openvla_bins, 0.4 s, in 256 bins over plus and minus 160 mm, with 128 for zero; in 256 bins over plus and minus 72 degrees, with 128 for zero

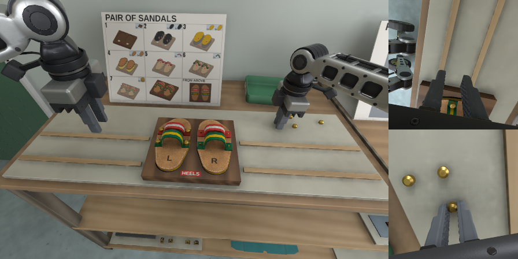R 271 -21 574, 0 70 71, -7 71 -70, 13. L -215 -17 402, 0 69 72, 5 -72 69, 24. Base. Head 3 46. Camera 424, 0 -70 -72

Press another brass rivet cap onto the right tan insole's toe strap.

128 120 120 128 128 128 0 128 128 128 128 128 128 55 128 128 128 128 128
